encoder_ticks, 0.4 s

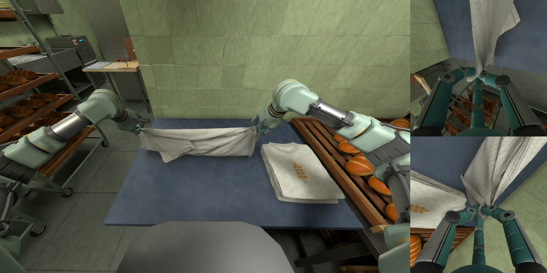R joints 81 46 -71 104 100 -108 82, 598 -251 257, 44 0 -90, 89 11 44, 4, tips 0 -6 147, 8 8 147, -10 7 146. L joints 71 51 -61 99 88 -97 96, 628 322 232, 53 0 -85, -77 -42 -48, 1, tips 0 4 147, 13 -8 147, -4 -5 149. Torso joints 410. Base. Head 0 42. Camera 111 0 652, 74 0 -67, 0 -100 0
2975,2571,1245,3228,3184,821,2978,4,0,-6,147,8,8,147,-10,7,146,2858,2631,1351,3170,3054,939,3143,1,0,4,147,13,-8,147,-4,-5,149,410,0,0,2048,2048,2527

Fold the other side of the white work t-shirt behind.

2920,2615,1209,3322,3189,831,3012,8,0,12,137,-11,-7,132,9,-5,133,2794,2675,1332,3248,3040,958,3182,17,0,-15,136,-8,5,133,21,12,129,410,0,0,2048,2048,2527
